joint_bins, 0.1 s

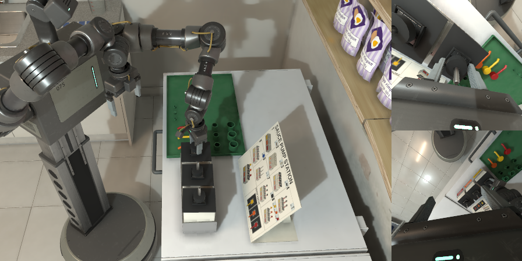R joints 136 -4 -87 112 -68 41 -145, 313 48 543, 0 0 -100, 0 100 0, 110. L joints 97 35 -125 114 -59 -6 -133, 453 262 199, 0 -1 -100, -88 48 0, 54. Torso joints 937. Base. Camera 1050 -587 1434, -39 55 -74, 82 58 0

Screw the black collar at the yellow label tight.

128 128 128 128 128 128 128 255 125 129 132 128 124 126 169 125 128 128 128 128
